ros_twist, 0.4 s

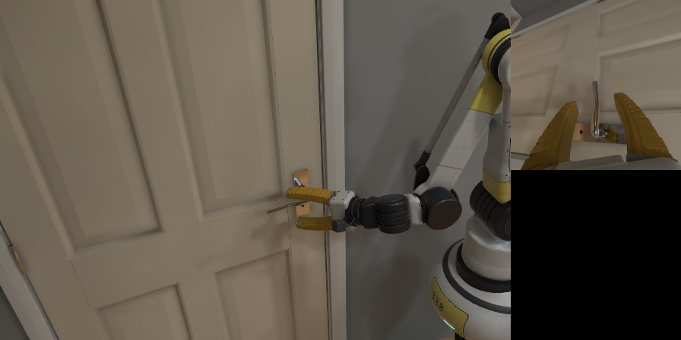R 473 -221 1030, 63 -74 -25, 16 -19 97, 71. Camera 802 749 1849, -20 -80 -56, -95 31 -10

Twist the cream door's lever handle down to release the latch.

twist: {linear: {x: 0.051, y: -0.061, z: -0.017}, angular: {x: -0.01, y: -0.01, z: -0.01}}
gripper: {position: 0.041}
